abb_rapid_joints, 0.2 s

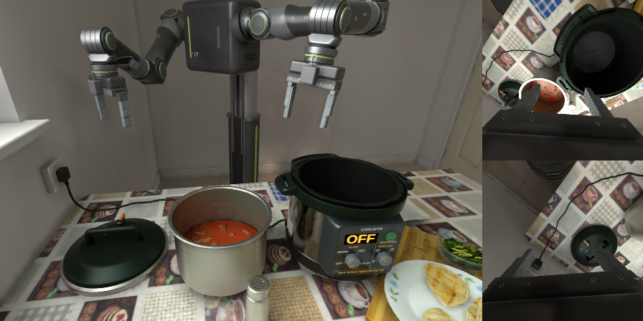R joints 62 -19 56 -3 -115 28, 604 58 1065, 0 0 -100, 0 100 0, 110. L joints -3 92 96 96 -80 5, 415 566 1111, 12 -9 -99, -1 100 -9, 82. Torso joints 825. Camera 995 813 1281, -73 -54 -42, -60 80 0
T_ROB_R: MoveAbsJ [61.8,-19.4,56.5,-3.0,-115.1,28.1], vmax, fine, tool0;
T_ROB_R: g_MoveTo 110.0;
T_ROB_L: MoveAbsJ [-2.7,91.6,95.6,95.6,-80.0,5.1], vmax, fine, tool0;
T_ROB_L: g_MoveTo 81.9;
Set_torso [825.2];

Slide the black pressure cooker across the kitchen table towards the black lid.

T_ROB_R: MoveAbsJ [61.7,-19.4,56.6,-3.1,-115.2,28.0], vmax, fine, tool0;
T_ROB_L: MoveAbsJ [-4.2,90.3,86.4,96.9,-75.8,-4.6], vmax, fine, tool0;
T_ROB_L: g_MoveTo 73.9;
